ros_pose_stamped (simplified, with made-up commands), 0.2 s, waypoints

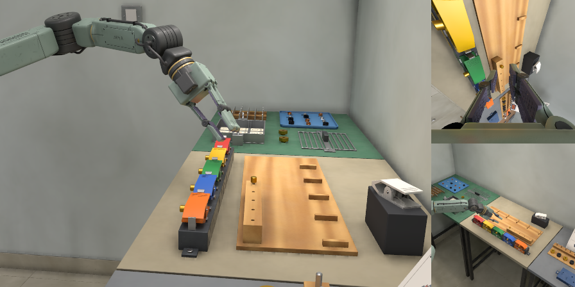R 838 -230 136, 44 -55 -71, 69 -29 66, 24. Base. Camera 584 -1163 350, 24 94 -25, 97 -24 1
pose: {position: {x: 0.8376, y: -0.2305, z: 0.1358}, orientation: {x: 0.802, y: 0.459, z: 0.060, w: 0.378}}
gripper: {position: 0.0239}
base: {forward: 0.0000, left: 0.0000, turn_left: 0.000}

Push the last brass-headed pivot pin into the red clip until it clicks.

pose: {position: {x: 0.8468, y: -0.2527, z: 0.1318}, orientation: {x: 0.759, y: 0.552, z: 0.002, w: 0.345}}
